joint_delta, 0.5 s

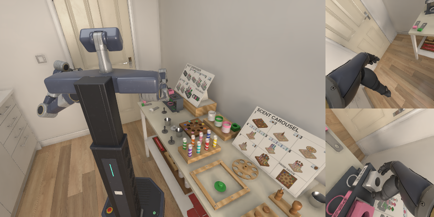R joints 7 65 -16 38 11 -57 -33, 771 -242 161, 21 -38 -90, 88 47 1, 64, tips 15 7 124, 24 86 125, 7 86 125, -10 41 62, -22 40 58. L joints -95 -66 142 122 77 -111 16, 352 368 325, 0 0 -100, -100 0 0, 96, tips 15 12 123, 21 -106 124, 4 -106 125, -13 -107 122, -28 -104 102. Torso joints 602. Base. Camera -736 -350 803, 86 8 -51, 8 -100 -4

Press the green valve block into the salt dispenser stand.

R574414510727516363463499t501500500i500500500m500500500r500500503l501500502 B500500500
